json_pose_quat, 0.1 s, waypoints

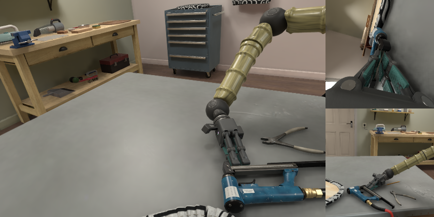R 745 -225 26, 15 96 -22, -2 -22 -97, 8. Camera 1031 198 481, -15 -87 -47, -97 22 -9
{"arm": {"position": [0.745, -0.225, 0.026], "rotation": [0.620, -0.781, 0.057, -0.053], "gripper": 0.008}}

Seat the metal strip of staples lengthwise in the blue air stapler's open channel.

{"arm": {"position": [0.734, -0.222, 0.025], "gripper": 0.007}}
